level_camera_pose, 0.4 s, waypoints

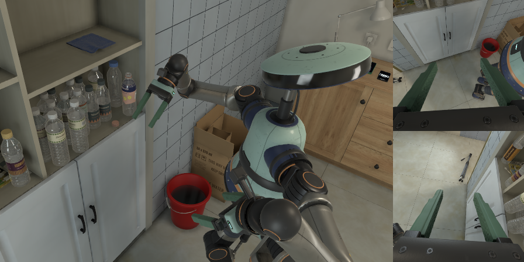R -115 703 953, -45 61 -65, -86 -8 51, 57. L 90 615 523, -41 66 64, 77 -14 63, 80. Camera 988, 5 61 79, 100 -9 0
R471676488455561435414492551057 L522654381459566564577486563080

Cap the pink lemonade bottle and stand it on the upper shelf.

R451708500439538430424496564056
